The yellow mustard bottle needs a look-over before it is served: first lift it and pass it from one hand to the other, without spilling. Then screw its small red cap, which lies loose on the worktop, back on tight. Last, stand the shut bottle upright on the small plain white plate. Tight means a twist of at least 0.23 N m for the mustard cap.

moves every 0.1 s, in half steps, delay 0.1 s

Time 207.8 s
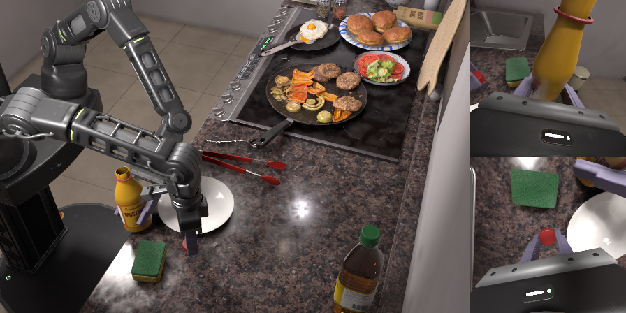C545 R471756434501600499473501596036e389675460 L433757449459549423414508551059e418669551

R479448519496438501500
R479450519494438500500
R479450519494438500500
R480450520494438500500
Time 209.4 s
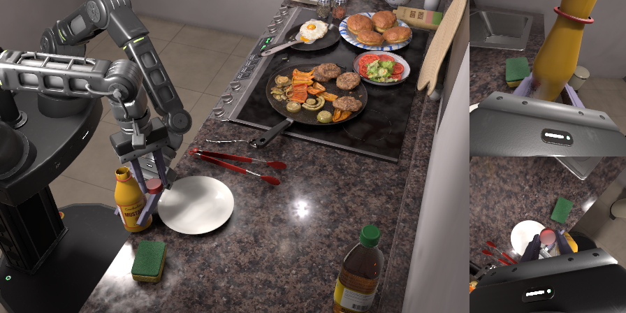C545 R452719446512599492419506442036e358653461 L433757449459549423414508551059e419669551

R448478530497440506500
R437484539499442510500
R438492537499452510500
R448496533500464508500
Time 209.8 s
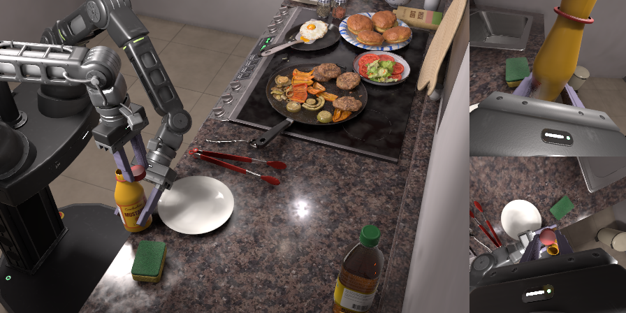C545 R440715452511599495452501412036e347649463 L433757449459549423414508551059e419669551

R463498523501478507500
R478498514501486504500
R489498509
R494498506500498500500
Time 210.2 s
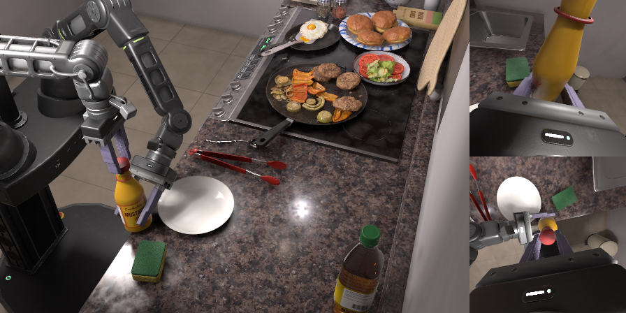C545 R433715456508600497467500406036e344648464 L433757449459549423414508551059e419669551

R497500503500498500500
hold
R499500501
hold
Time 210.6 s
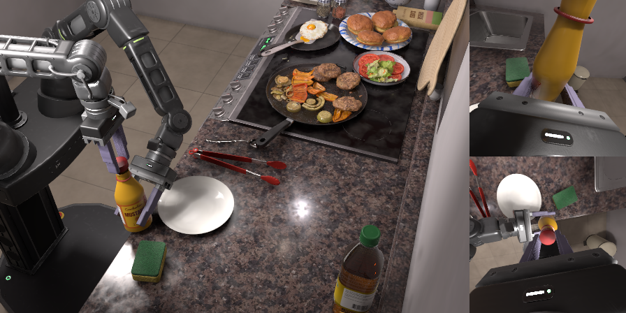C545 R433715456508600497468500405036e343647464 L433757449459549423414508551059e419669551

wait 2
R499502504
R500506503
R499508501
R499510501
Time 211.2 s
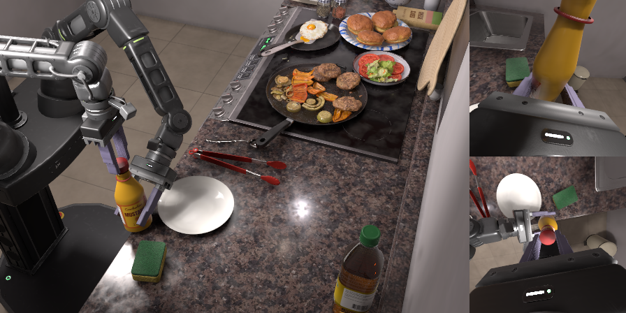C545 R433717456507600497468500405036e344648464 L433757449459549423414508550059e419669551

R500510503
R500510503
R499508501
R499508501
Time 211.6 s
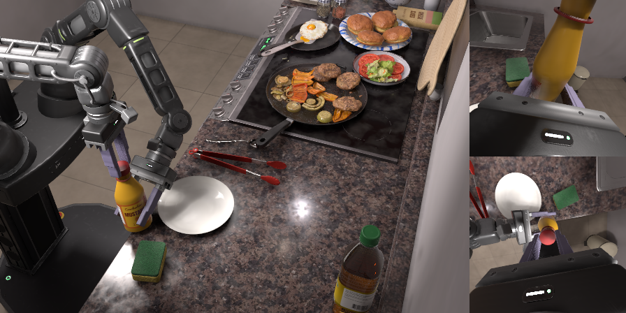C545 R433719456507600497468500405036e344648463 L433757449459549423414508550059e419669551

R499510501
R499510501
R500510503
R499496501 L499496501500500500500
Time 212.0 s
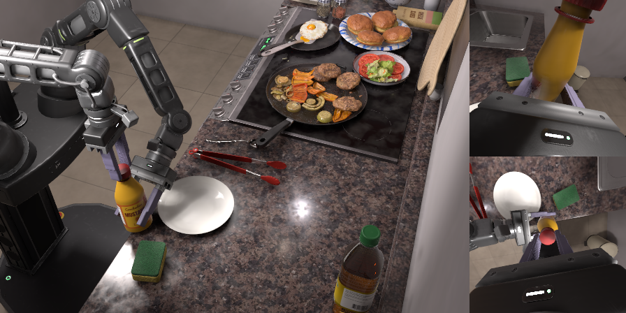C545 R433721456507600497468500405036e344648463 L433757449459549423414508550059e419669551

hold
hold
hold
hold
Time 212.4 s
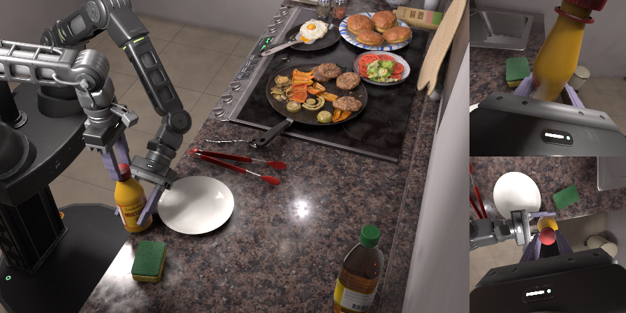C545 R433721456507600497468500405036e344648463 L433757449459549423414508550059e419669551

hold
R500498503501524499500
R500498503503550497500
R500498503506576497500
R500498503507596496500
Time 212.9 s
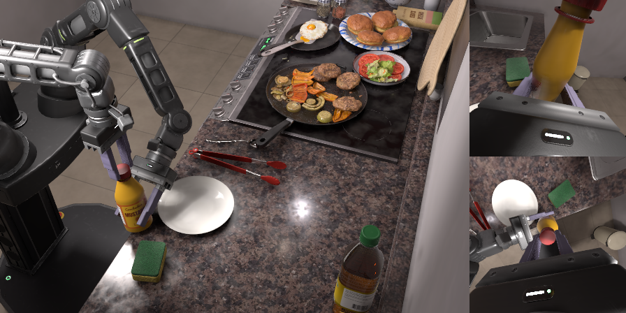C545 R434721456507600498437503422036e344648463 L433757449459549423414508551059e419669551

R500500503507604496500
R500500503507606496500
R500498503507608496500
R499498501506608497500
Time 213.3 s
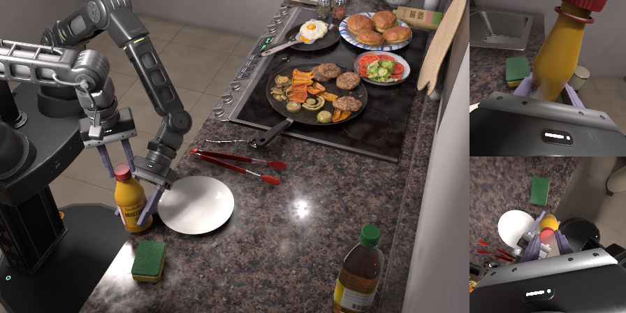C545 R434721456508600497401508492036e344647464 L433757449459549423414508551059e419669551

R499498501507606499500
R499500501508606497500
R499500501506606497500
R499498501507606499500
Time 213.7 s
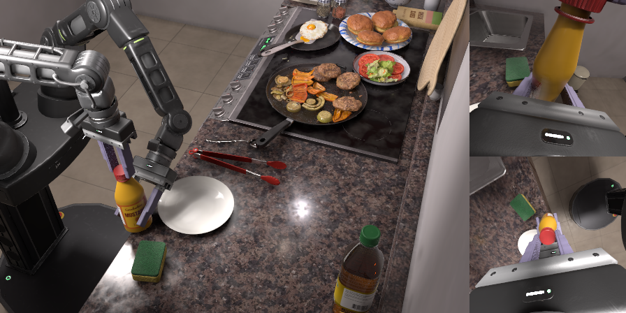C545 R434721456508600497426508566036e344647465 L433757449459549423414508551059e419669551

R499498501507608499500
R499500501507608499500 L500498503
R499500501507608499500
R496498501507608499500
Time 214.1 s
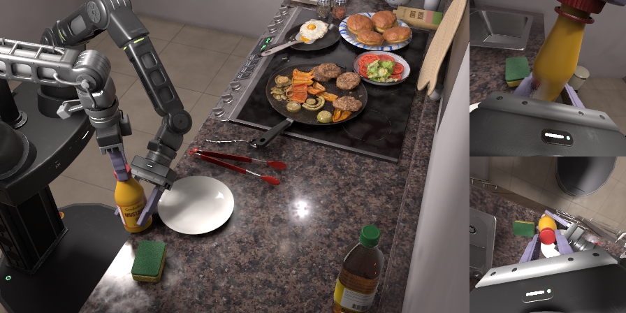C545 R434721456508600497498504600036e345647465 L433757449459549423414507551059e419669551

R496498501508606497500
R496498501508606497500
R497498503510608498500
R497500503510608498500
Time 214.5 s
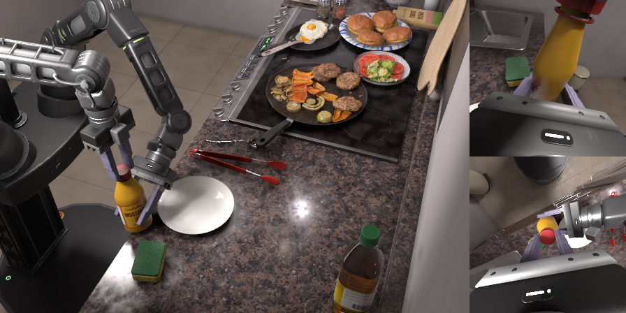C545 R434721456508600497571497570036e345647466 L433757449459549423414508551059e418669551

R497500503507606499500
R497498503507602499500
R497498503507578499500
R497498503504550499500
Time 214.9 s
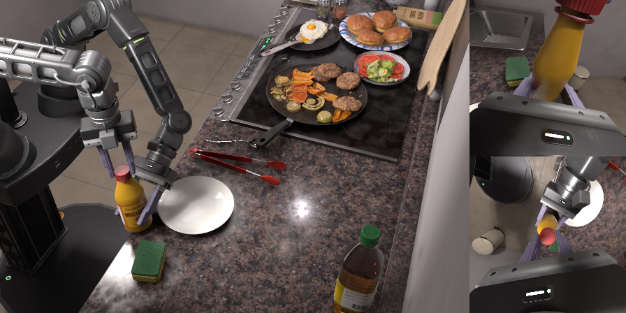C545 R434721456507600497600493506036e345647466 L433757449459549423414508551059e419669551

R497498503503538500500
R497498503504538499500
R497498503504538499500
R497498503504538499500
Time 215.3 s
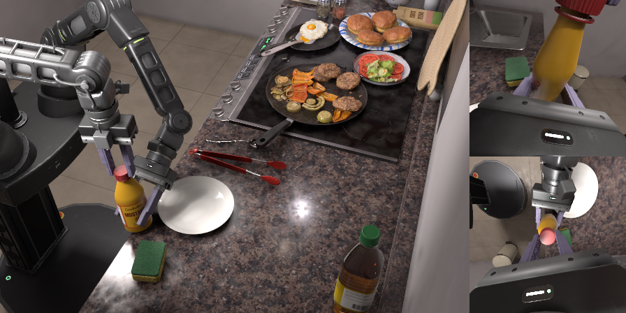C545 R434721456508600497597492478036e344647466 L433757449458549423415508551059e419669551

R499498501504540499500
R499498501504538499500
R497498503503530500500
R499498501500498500500 L499498501500498500500
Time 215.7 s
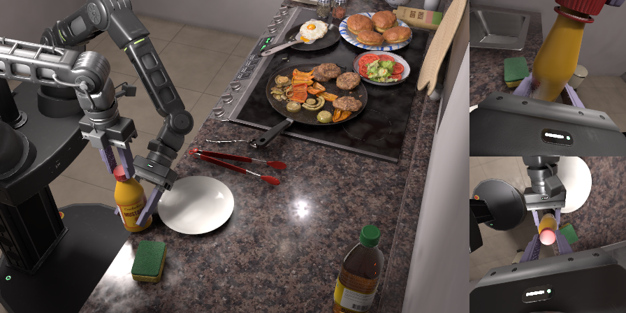C545 R434721456507600498590492456037e345647466 L433757450456549425416508554059e419670550

hold
hold
hold
hold
R499498501499496499513
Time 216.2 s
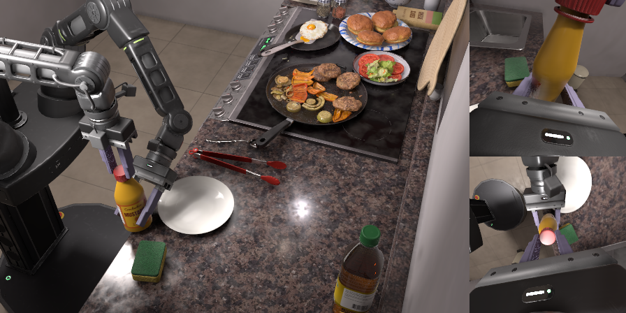C545 R434721456507600498591492460036e345647466 L433757449458549424415508552059e419669551

hold
hold
hold
hold
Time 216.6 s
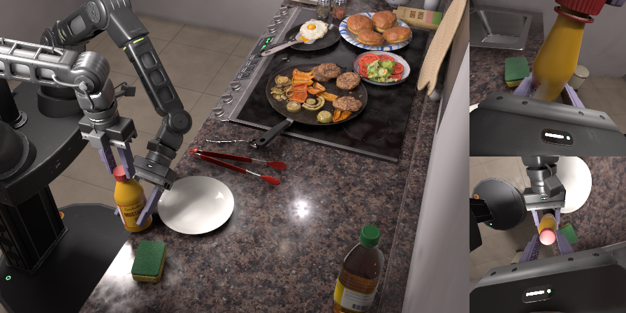C545 R434721456508600498592492461048e344647466 L433757450458549424415508552059e419669551

R499498504499498501500
R497494503499498501513
R497478503500500500500
R497460500 L501492504
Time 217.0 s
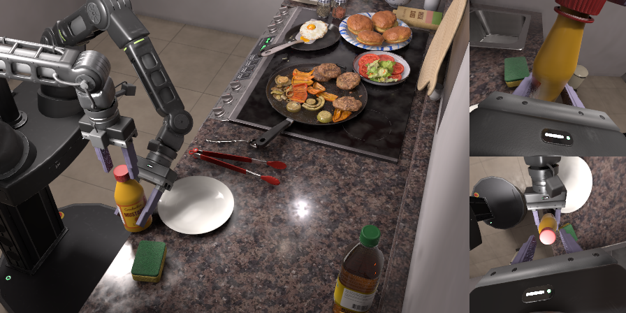C545 R433719456507600497592492462062e344647466 L433757449457549424415508552059e419669551

R503458491499500496500 L511474508500498500500
R510466484497500492500 L526460514500494500500
R508478486497500494500 L547458521500490503500
R506488489499500496500 L565466528500486506500
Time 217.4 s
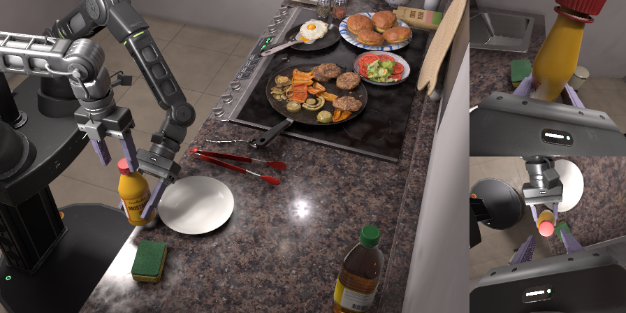C545 R435712453511599496592488462062e343646466 L439751452460549422413507549059e418667554

R504494493 L581478532500480506500
R503496497499500499500 L585490533501478507500
L582498536501478507500
R499498501 L574504533500482506500
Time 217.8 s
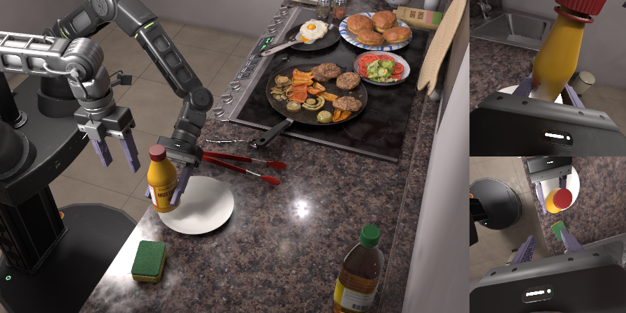C545 R436712451512599495592487462062e344646466 L457748459470548417406502535059e422668558

L560514528500488503500
L547520521
L534518514500498500500
L523516511500498500500
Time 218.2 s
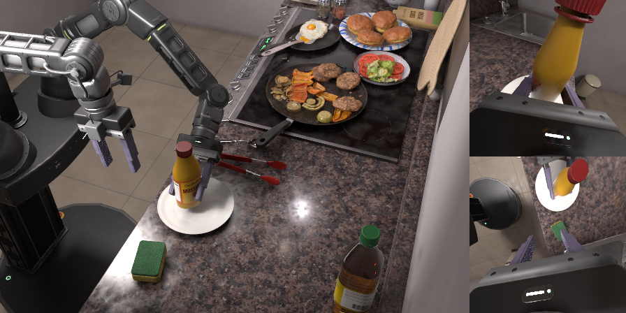C545 R436712451512599495592487462062e343646466 L468752463474548416405500530059e427673559

R497498503 L514510508
L509504506
hold
hold
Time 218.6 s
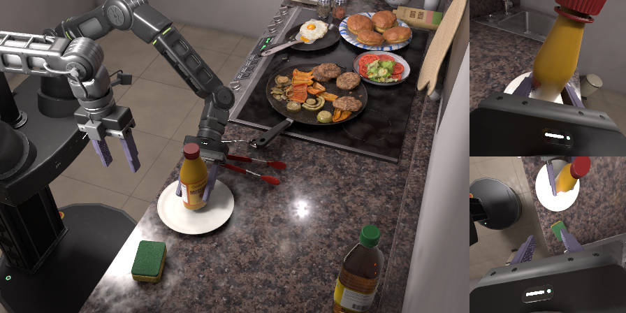C545 R436711451512599495592487462062e343646466 L471754464475548416404500529059e428675559

hold
hold
hold
L497496503
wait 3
L499500501
L499504501
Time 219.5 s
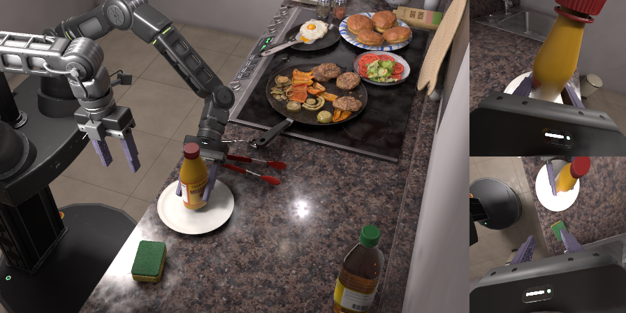C545 R436711451512599495592487462062e343646466 L471754464475548416404500529059e428674559

L499506501
L499508501
L499508501e500506492
L499508501
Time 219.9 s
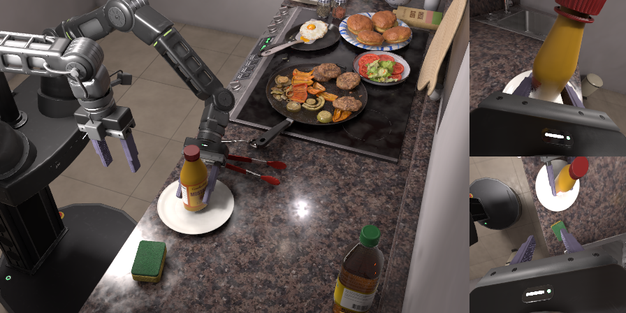C545 R436711451512599495592487462062e343646466 L471756464475548416404500529059e428676558

L497506500
L499506501
L497508503
L497508503
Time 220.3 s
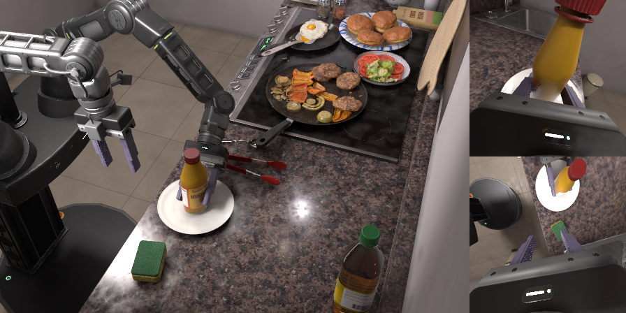C545 R436711451512599495592487462062e343646466 L471759464475548416404500529059e429677558

L499508501
L499508501
L499498501
hold
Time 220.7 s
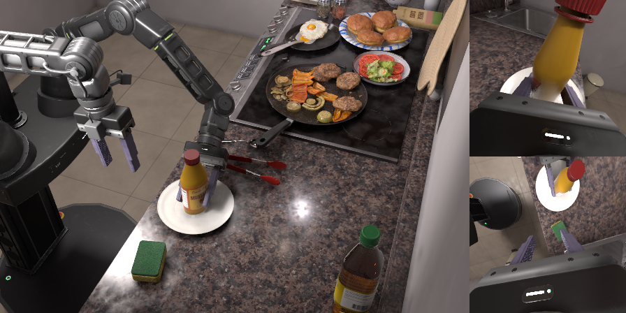C545 R436711452512599495592487462062e343646466 L471759464475548416404500529059e429677558

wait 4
L499498501500500500516
hold
hold
hold
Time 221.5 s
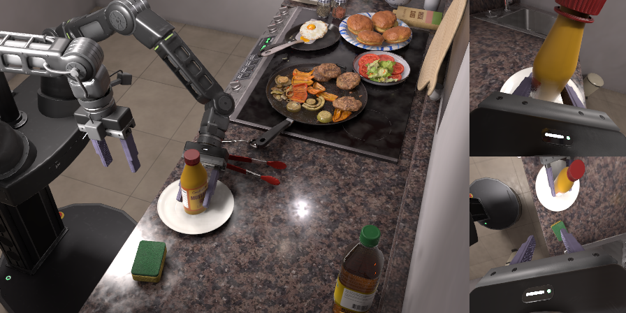C545 R436711451512599495592487462062e343646466 L471759464475548416404500529061e429677558

hold
hold
L499496507500500500516
L504488521
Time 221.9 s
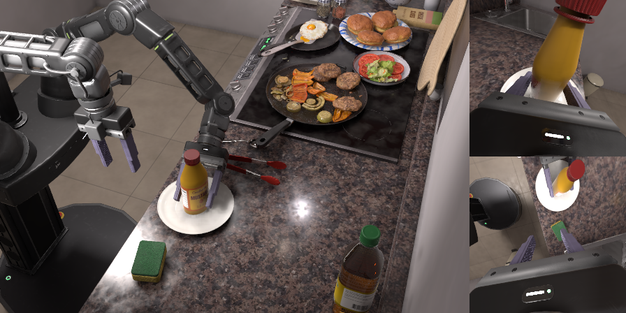C545 R436711451512599495592487462062e343646466 L471759465475548416404500529084e429677558

L510476541
L516462561
L521452576
L522446580
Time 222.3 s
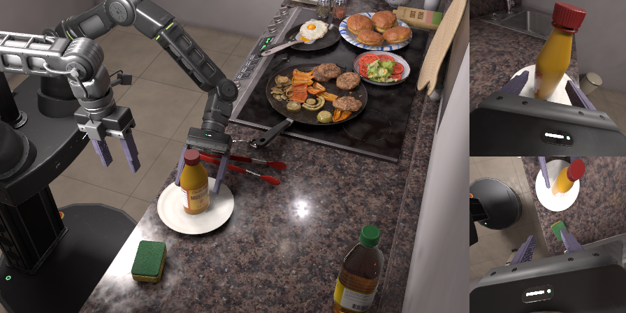C545 R436711451512599495592487462062e343646466 L475752477475548416404500528091e428672565

L519442575
L516444563
L513452552e495486537
L509466537e499492530
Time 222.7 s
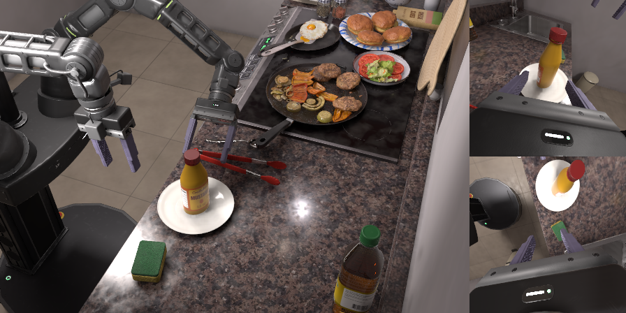C545 R436711452512599495592487462062e343647466 L479740491475548416404500529091e426666574

L506478523
L502490510
hold
hold
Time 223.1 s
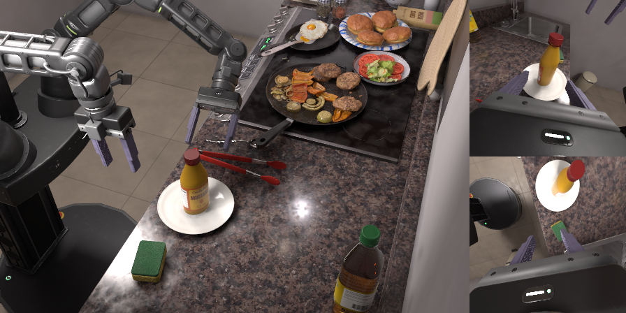C545 R436711452512599495592487462062e344646466 L480737494475548416404500529091e426666576

hold
hold
hold
hold
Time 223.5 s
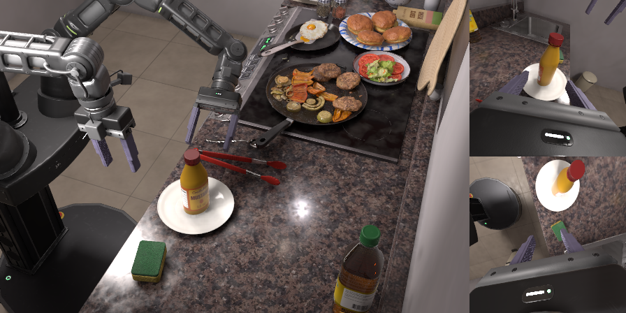C545 R436711452512599495592487462062e343646466 L480737494475548416404500529091e426666576

hold
hold
hold
hold
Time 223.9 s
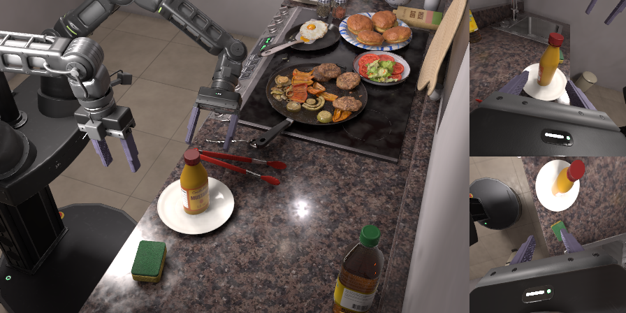C545 R436711452512599495592487462062e343646466 L480738494475548416404500529091e426666576

done
